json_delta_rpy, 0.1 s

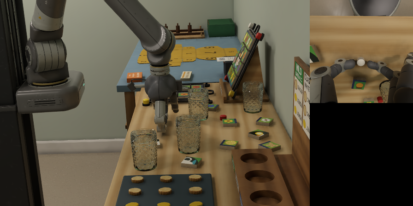R 445 -235 12, 1 5 -100, 15 99 5, 31, tips 0 -28 158, 30 124 158, 0 26 160, -30 122 159. Base. Camera 408 -1765 563, 1 96 -30, 100 -3 -6

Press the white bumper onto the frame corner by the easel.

{"arm": {"grip": 0.15, "thumb": {"thumb_x": 0.0, "thumb_y": 3.2, "thumb_z": -0.2}, "middle": {"middle_x": 0.0, "middle_y": -2.7, "middle_z": 0.2}}}
